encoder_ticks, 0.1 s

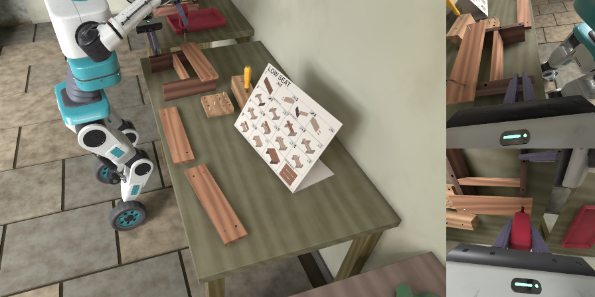R joints 115 -7 -102 70 -79 84 -94, 504 85 242, 30 -6 -95, 20 98 0, 42. L joints 96 64 -117 122 -58 39 -61, 347 98 102, -5 -71 -70, -100 8 -1, 10. Torso joints 332. Base. Camera -66 -1476 998, 32 64 -70, 90 -44 0
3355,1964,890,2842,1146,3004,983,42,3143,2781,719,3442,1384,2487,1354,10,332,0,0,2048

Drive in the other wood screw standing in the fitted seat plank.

3349,1962,882,2843,1143,2999,998,28,3138,2772,713,3436,1377,2484,1359,10,331,0,0,2048
